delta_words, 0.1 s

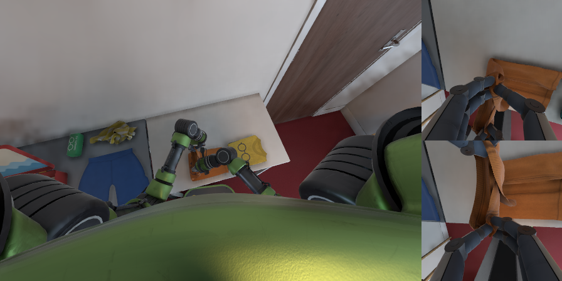R -60 844 166, -28 96 -2, 93 27 25, 0, tips 0 -6 145, 12 7 147, -12 7 145. L -92 843 286, -24 96 -12, 93 27 24, 0, tips 0 11 143, 12 -3 146, -12 0 145. Base. Camera 990, 0 93 37, 100 0 0

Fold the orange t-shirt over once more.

R right 25 down 10 away 6 tipnear 1 tipleft 2 open 1t500533477i500471484m500476486 L right 25 down 9 away 7 tipnear 1 tipleft 3t500471482i500525484m500523485 B500500500
